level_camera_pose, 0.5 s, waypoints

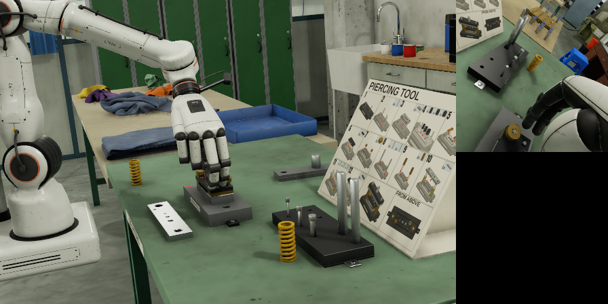R -66 378 1282, 1 100 0, 30 0 -95, 35, tips 22 38 176, 34 93 178, 9 95 178, -14 57 94, -30 56 84. Base. Camera 469, -2 24 97, 100 9 0
R483594571501600500530500405035t500500500i500500500m500500500r500500500l500500500 B500500500

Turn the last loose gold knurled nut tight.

R495594570500600500530500404037i499502500m500501500l500500501
